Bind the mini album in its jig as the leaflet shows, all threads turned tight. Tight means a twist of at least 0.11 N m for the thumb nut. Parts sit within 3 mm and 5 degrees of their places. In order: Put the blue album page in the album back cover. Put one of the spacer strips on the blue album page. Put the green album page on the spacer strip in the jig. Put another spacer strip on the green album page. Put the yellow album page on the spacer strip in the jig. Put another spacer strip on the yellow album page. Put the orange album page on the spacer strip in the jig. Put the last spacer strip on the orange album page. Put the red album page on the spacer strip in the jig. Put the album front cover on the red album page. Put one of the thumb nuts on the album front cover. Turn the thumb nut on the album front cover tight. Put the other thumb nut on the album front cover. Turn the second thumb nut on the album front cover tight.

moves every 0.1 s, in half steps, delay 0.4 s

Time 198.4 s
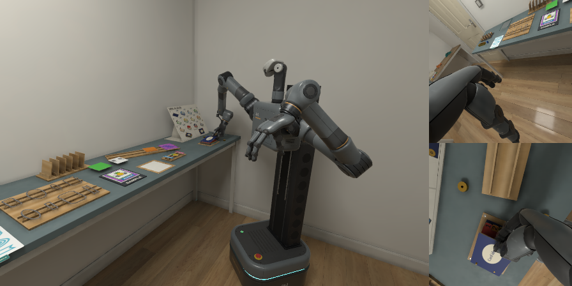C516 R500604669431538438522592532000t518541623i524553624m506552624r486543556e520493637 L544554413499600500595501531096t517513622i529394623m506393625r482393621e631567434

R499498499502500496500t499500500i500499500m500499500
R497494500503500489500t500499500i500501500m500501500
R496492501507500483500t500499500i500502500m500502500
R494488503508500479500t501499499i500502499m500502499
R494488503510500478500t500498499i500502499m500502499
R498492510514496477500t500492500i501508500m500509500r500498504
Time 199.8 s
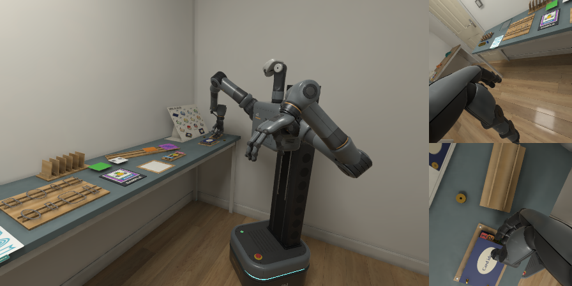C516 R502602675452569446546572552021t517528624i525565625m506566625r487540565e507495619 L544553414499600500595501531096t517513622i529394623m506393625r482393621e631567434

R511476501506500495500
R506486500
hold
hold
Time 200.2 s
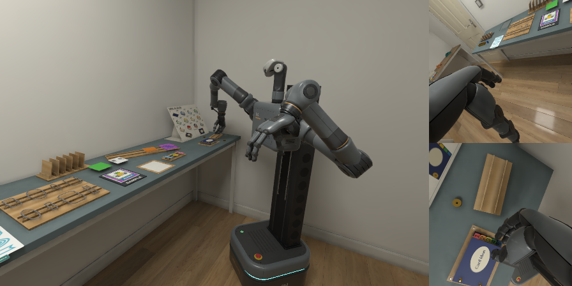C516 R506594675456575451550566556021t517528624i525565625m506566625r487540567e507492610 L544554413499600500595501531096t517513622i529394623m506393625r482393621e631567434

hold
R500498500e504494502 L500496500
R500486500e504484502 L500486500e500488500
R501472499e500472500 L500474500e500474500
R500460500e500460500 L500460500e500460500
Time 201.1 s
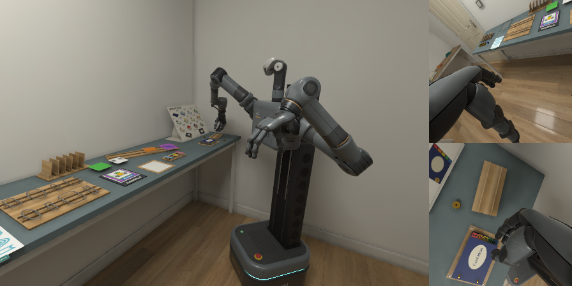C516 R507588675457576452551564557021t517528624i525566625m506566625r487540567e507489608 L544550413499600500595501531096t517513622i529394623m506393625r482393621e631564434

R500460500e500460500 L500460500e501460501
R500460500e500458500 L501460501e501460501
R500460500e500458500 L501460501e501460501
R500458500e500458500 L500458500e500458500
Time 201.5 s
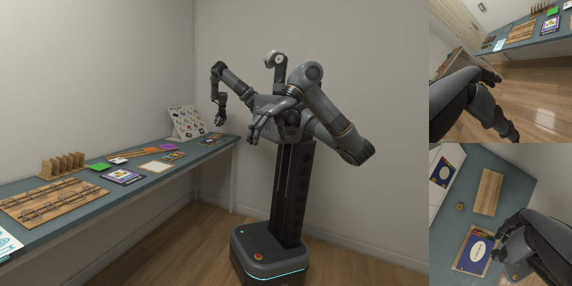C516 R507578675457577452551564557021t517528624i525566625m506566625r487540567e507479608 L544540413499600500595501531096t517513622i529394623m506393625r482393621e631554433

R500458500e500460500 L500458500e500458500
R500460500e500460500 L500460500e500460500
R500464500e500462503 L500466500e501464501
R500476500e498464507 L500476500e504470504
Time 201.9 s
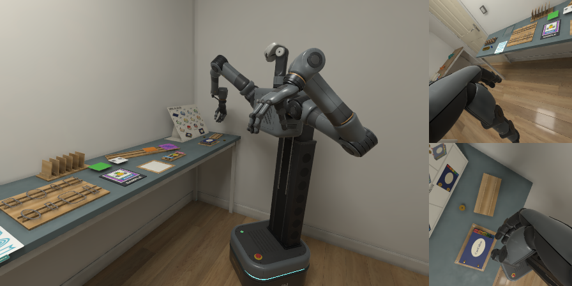C516 R507569675457577452551564557021t517528624i525566625m506566625r487540567e507470608 L544531414499600500595501531096t517513622i529394623m506393625r482393621e631546434

R500488500e498480507 L500488500
hold
R500500500 L500500500
hold
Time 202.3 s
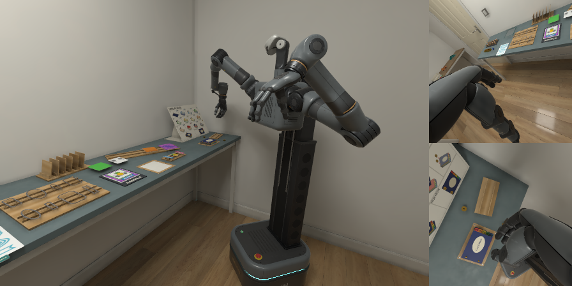C516 R507561675457577452551564557021t517528624i525566625m506566625r487540567e507462608 L544522413499600500595500531096t517513622i529394623m506393625r482393621e631537434

hold
B499500500
B491500496
B477500490
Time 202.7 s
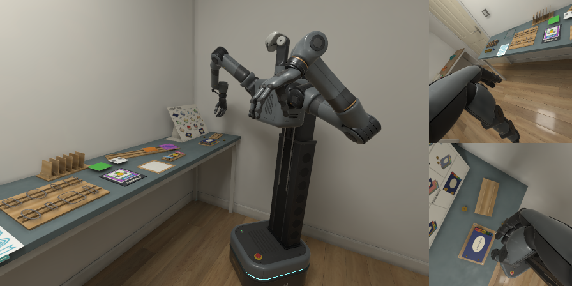C516 R507559675457577452551564557021t517528624i525566625m506566625r487540567e507459609 L544521414499600500595501531096t517513622i529394623m506393625r482393621e631535434

B463500489
B458500495
B463499497
B478499500
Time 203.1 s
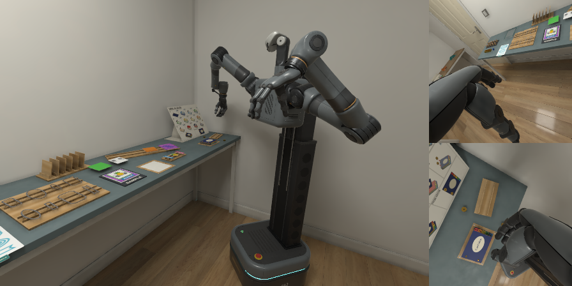C516 R511559677457577453553564556021t517528624i525566625m506566625r487540567e513459613 L542522415500600500596500529096t517513622i529394623m506393625r482393621e631535434

hold
hold
hold
hold
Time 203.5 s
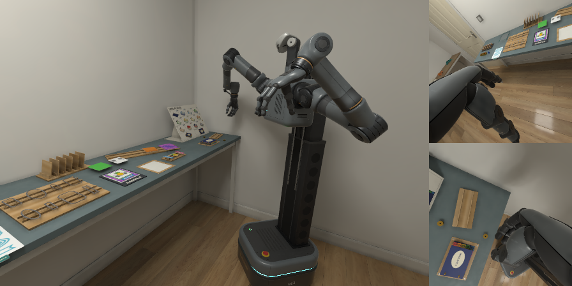C516 R536559686454576455554565553021t517528624i525566625m506566625r487540567e530459620 L555520423499600500597501524096t517513622i529394623m506393625r482393621e642535437

hold
hold
hold
hold
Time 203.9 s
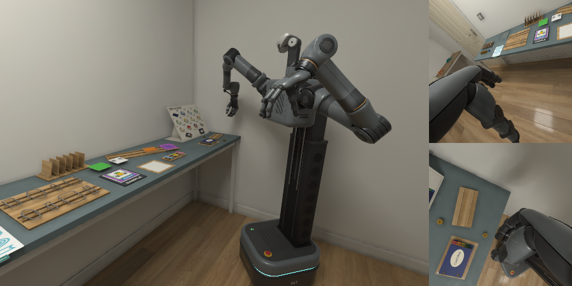C516 R530559684455577454554564555021t517528624i525566625m506566625r487540567e528459618 L554522421500600500597500526096t517513622i529394623m506393625r482393621e643535438

hold
hold
B500500500
R504500501500502500500
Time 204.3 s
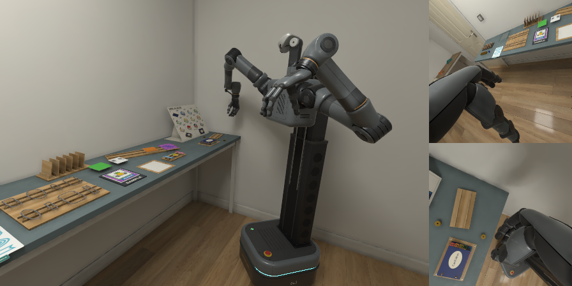C516 R533559685455577454554564554021t517528624i525566625m506566625r487540567e529459619 L555521422499600500597501525096t517513622i529394623m506393625r482393621e643535438

R506502503501506499500
R510502504500508497500e489514497
R517502506500512497500e484520496
R523504508503516497500e482524496
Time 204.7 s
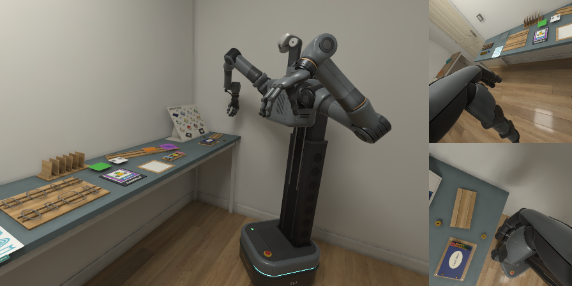C516 R533559685455576454554564554021t517528624i525566625m506566625r487540567e529459619 L555521422499600500597501525096t517513622i529394623m506393625r482393621e642535438

R524504510503520497500e479528496
R528504511503522497500e476534496
R531502514504526496500e475540497
R534500517506528494500e473546496
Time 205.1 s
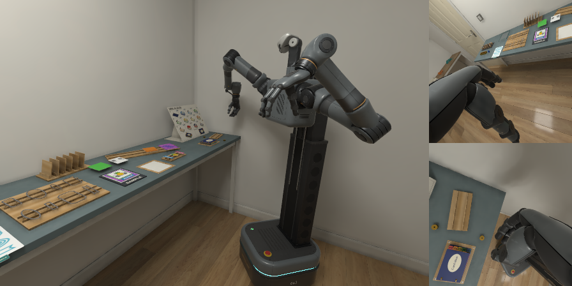C516 R536560686453578458559563550021t517528624i525566625m506566625r487540567e526463618 L554521422499600500597500525096t517513622i529394623m506393625r482393621e642535438

R537500520507530496500e472554497
R538498521511532497500e472562497
R540496522513532499500e472568497
R541492527516534499500e476576502
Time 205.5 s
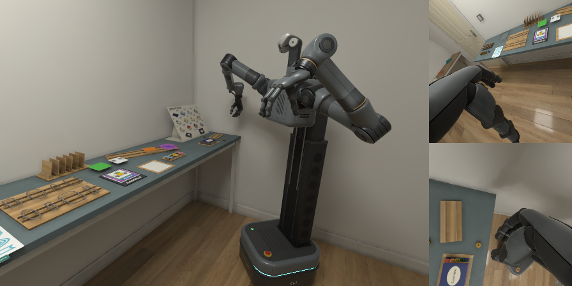C516 R542561689448580470569560540021t517528624i525566625m506566625r487540567e520471617 L554521422499600500597501525096t517513622i529394623m506393625r482393621e643535438

R538488529517532500500e479580502
R538484532520532500500e482586502
R536482532521530501500e489594509
R533478535523526503500e492598509
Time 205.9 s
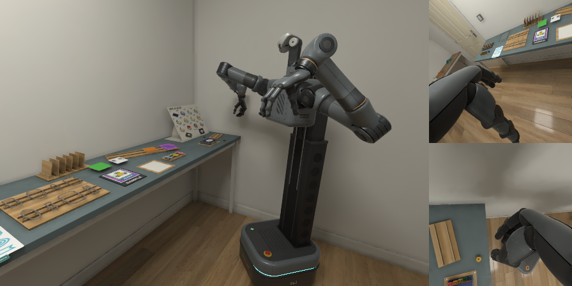C516 R549560694446583487578556529021t517528624i525566625m506566625r487540567e516482617 L554521422499600500597501525096t517513622i529394623m506393625r482393621e643535438

R530474535525522503500e501600510
R526472537528520503500e509606508
R521468535528514506500e518608515
R516468532528510506500e530612518
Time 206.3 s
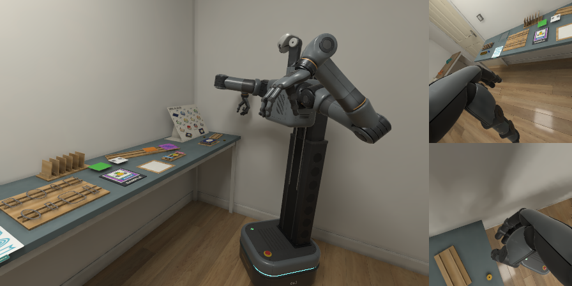C516 R558557702446583515584552516021t517528624i525566625m506566625r487540567e512506618 L554521422499600500597501525096t517513622i529394623m506393625r482393621e643535438

R511468531527504504500e537608520
R503468528525500503500e548606520
R497470523523496503500e558602521
R493478516520490500500e569600521
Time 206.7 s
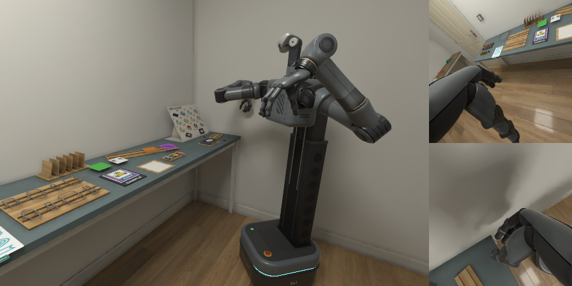C516 R563551710447577536584551515021t517528624i525566625m506566625r487540567e514523620 L554521422499600500597501525096t517513622i529394623m506393625r482393621e643535438

R489484511516486499500e576594522
R487490510513484496500e585584525
R487496507508480494500e592576524
R482488510511474491500e599564531
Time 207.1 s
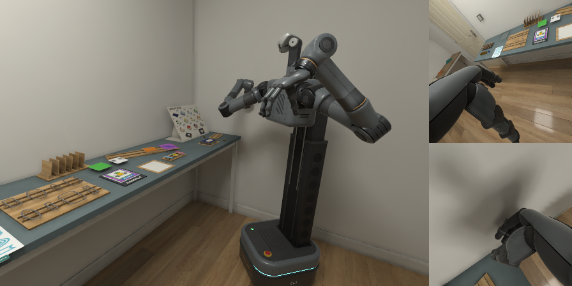C516 R564544717446567551584549524021t517528624i525565625m506566625r487540567e524546625 L554521422499600500597501525096t517513622i529394623m506393625r482393621e643535438

R469462514520464489500i500502500e598548541
R452446512525454483500e601534549
R442448502525448480500e599522550
R436464488520448477500e596516545
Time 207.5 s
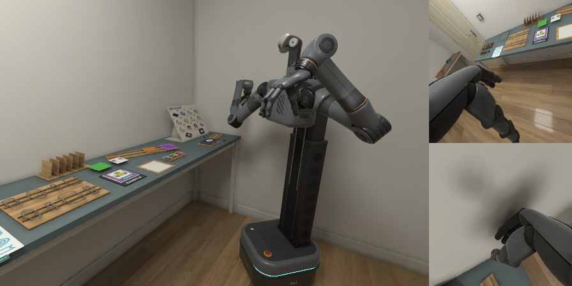C516 R561541718442564551582544537021t517528624i525565625m506566625r487540567e542565629 L554521422500600500597500525096t517513622i529394623m506393625r482393621e643535437

R432480475517448474500i500499500e596508542
R428494465511448474500e592500538
R413500460510448479500e587488540
R391506451508446483500e579478542
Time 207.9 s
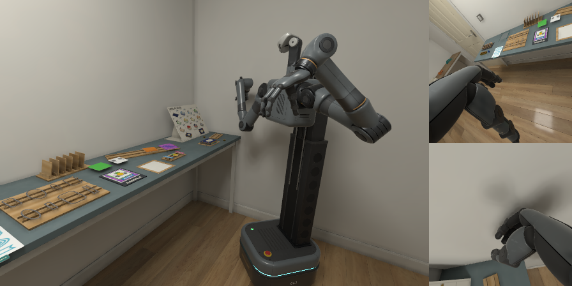C516 R551532720436564543570526566022t517528624i525566625m506566625r487540567e564573638 L554521422499600500597501525096t517513622i529394623m506393625r482393621e643535438

R381522438504446487500e571470542
R388544426496448487500e564468541
R406564419489452486500e560466536
R429576416484458485500e554464531
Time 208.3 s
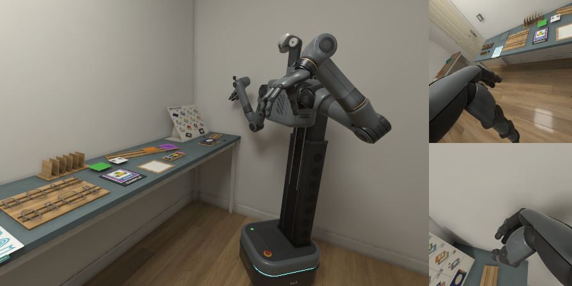C516 R535530712436573524543508590021t517528624i525565625m506566625r487540567e584573647 L554521422499600500597500525096t517513622i529394623m506393625r482393621e642535437

R449584415480466483500e547464527
R464588422477474486500e540468522
R476584431474486489500e533474518
R483572446475496494500e521480513
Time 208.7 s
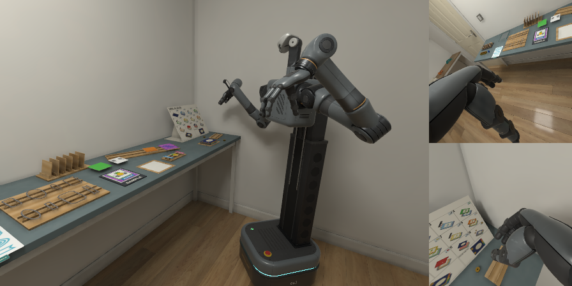C516 R512540696441581499509507599021t517528624i525565625m506566625r487540567e598566656 L554521422500600500597500525096t517513622i529394623m506393625r482393621e643535438

R487554462480502497500e514486508
R490540473484506499500e509492506
R494528483489506500500e506494503
R496518487492504500500e504496501
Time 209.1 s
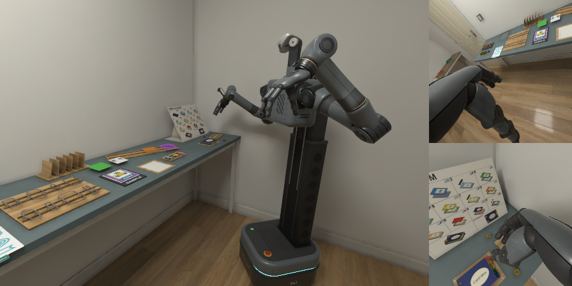C516 R504561677454585474493526596021t517528624i525565625m506566625r487540567e608559661 L554521422499600500597501525096t517513622i529394623m506393625r482393621e643535438

R499510493494502500500e501498501
R499504499
hold
hold
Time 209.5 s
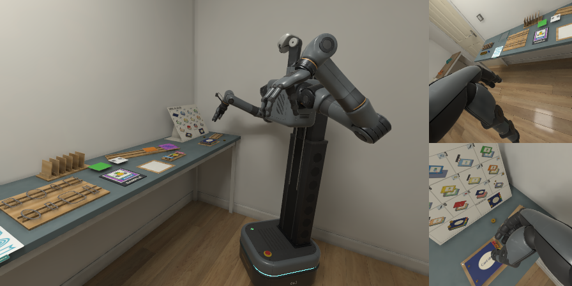C516 R502570672453582466496536593021t517528624i525565625m506566625r487540567e610557662 L554521422499600500597501525096t517513622i529394623m506393625r482393621e642535438

hold
R493508510506494497500t500495500i501505500m500505500
R486518523511486491500
R482528533517482489500
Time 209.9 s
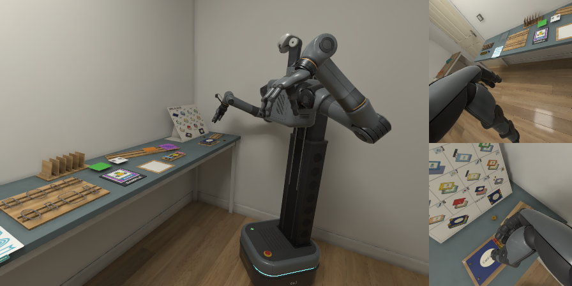C516 R502571671453581465497538592021t517528624i525565625m506566625r487540567e610557662 L554521422499600500597501525096t517513622i529394623m506393625r482393621e642535437

R478532540521478487500
R476534541521476484500
R476536541521474484500
R476536541523474486500e479468524
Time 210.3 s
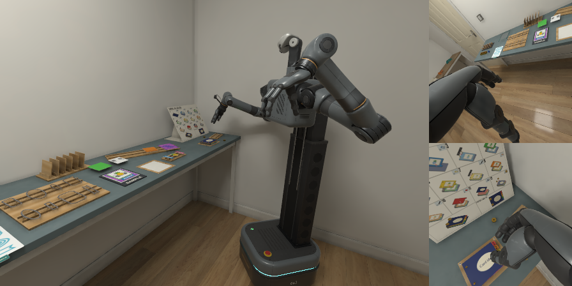C516 R500573674459585467492533594030t517524624i526570625m506570625r487540567e609556664 L554521422499600500597501525096t517513622i529394623m506393625r482393621e642535437

R476536541523474486500
R476536541523474486500
R475536540523474486500
R476534538523476486500
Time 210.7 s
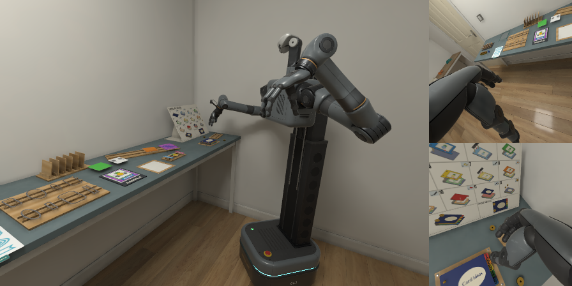C516 R495581684475593475477520595031t517523624i526570625m506570625r487540567e604551669 L554521422499600500597501525096t517513622i529394623m506393625r482393621e642535437

R478534537521476487500
R482532533518480490500
R486532526514484491500
R490536516508490494500e483496503
